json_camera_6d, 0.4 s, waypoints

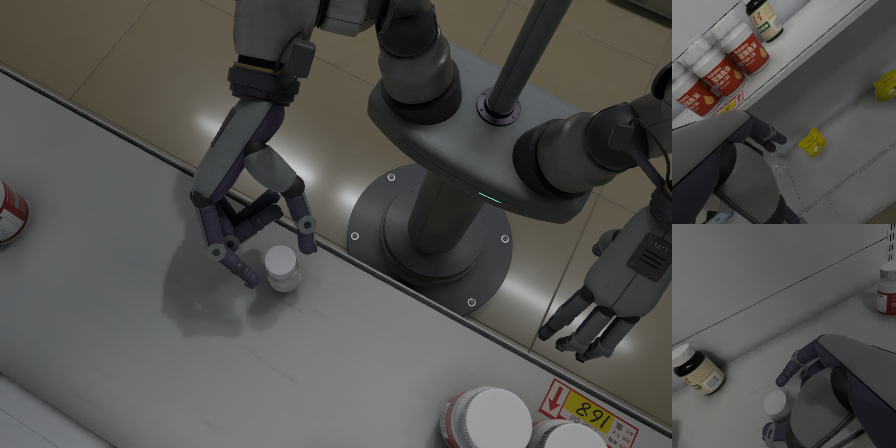R -59 31 572, 43 84 33, -89 45 -1, 21, tips 16 20 137, 25 82 138, 6 34 94, -11 29 82. L 287 80 691, -1 34 94, 54 -79 29, 106, tips 17 12 136, 28 -115 137, 5 -116 138, -18 -116 134. Camera 1860, 1 -34 -94
{"right": {"position": [-0.059, 0.031, 0.572], "rotation": [0.160, 0.288, -0.944, -0.891, 0.454, -0.013], "gripper": 0.021, "thumb": [0.016, 0.020, 0.137], "index": [0.025, 0.082, 0.138], "middle": [0.006, 0.034, 0.094], "ring": [-0.011, 0.029, 0.082]}, "left": {"position": [0.287, 0.080, 0.691], "rotation": [-0.844, -0.508, 0.172, 0.537, -0.792, 0.291], "gripper": 0.106, "thumb": [0.017, 0.012, 0.136], "index": [0.028, -0.115, 0.137], "middle": [0.005, -0.116, 0.138], "ring": [-0.018, -0.116, 0.134]}}

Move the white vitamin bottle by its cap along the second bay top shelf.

{"right": {"position": [-0.062, 0.022, 0.565], "rotation": [0.159, 0.288, -0.944, -0.891, 0.454, -0.012], "gripper": 0.034, "thumb": [0.017, 0.012, 0.137], "index": [0.026, 0.090, 0.138], "middle": [0.005, 0.036, 0.099], "ring": [-0.011, 0.030, 0.087]}, "left": {"position": [0.287, 0.080, 0.691], "rotation": [-0.844, -0.508, 0.172, 0.537, -0.792, 0.290], "gripper": 0.106, "thumb": [0.017, 0.012, 0.136], "index": [0.028, -0.115, 0.137], "middle": [0.006, -0.116, 0.138], "ring": [-0.018, -0.116, 0.134]}}
